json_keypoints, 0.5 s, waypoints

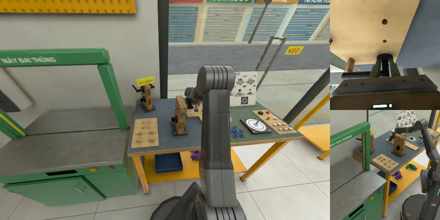R 580 501 33, 33 52 -79, -84 54 0, 25. Base. Head 47 38. Camera -110 66 589, 54 58 -61, 73 -68 0
{"arm": {"points": [539.9, 439.0, 127.8, 598.7, 489.1, 33.2, 560.6, 513.5, 33.3]}, "base": [0.0, 0.0, 0.000], "head": [0.822, 0.659]}

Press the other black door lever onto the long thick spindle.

{"arm": {"points": [539.5, 438.5, 135.4, 587.7, 495.5, 40.9, 570.8, 506.2, 40.9]}}
